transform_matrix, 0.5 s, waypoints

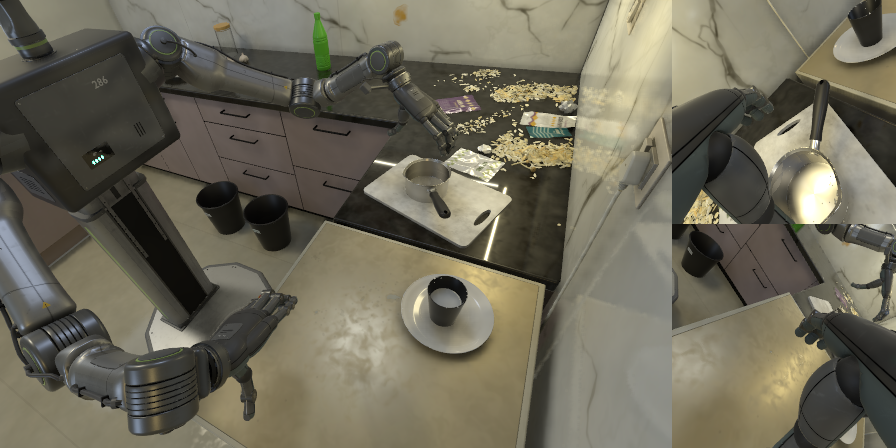R 722 -240 136, 20 15 -97, -34 94 7, 114, tips 17 -38 129, 25 149 130, 5 150 131, -15 150 126, -35 145 104. L 774 435 170, 6 -2 -100, -94 34 -7, 114, tips 18 39 129, 25 -149 130, 5 -149 132, -15 -150 127, -35 -146 103. Camera 1014 -387 728, -39 59 -71, 88 46 -11
right matrix: -0.918 -0.343 0.200 0.722 -0.318 0.937 0.147 -0.240 -0.237 0.071 -0.969 0.136; gripper: 0.114; thumb: 0.017 -0.038 0.129; index: 0.025 0.149 0.130; middle: 0.005 0.150 0.131; ring: -0.015 0.150 0.126; little: -0.035 0.145 0.104
left matrix: -0.340 -0.938 0.065 0.774 -0.941 0.339 -0.023 0.435 0.000 -0.069 -0.998 0.170; gripper: 0.114; thumb: 0.018 0.039 0.129; index: 0.025 -0.149 0.130; middle: 0.005 -0.149 0.132; ring: -0.015 -0.150 0.127; little: -0.035 -0.146 0.103

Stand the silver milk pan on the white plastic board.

done
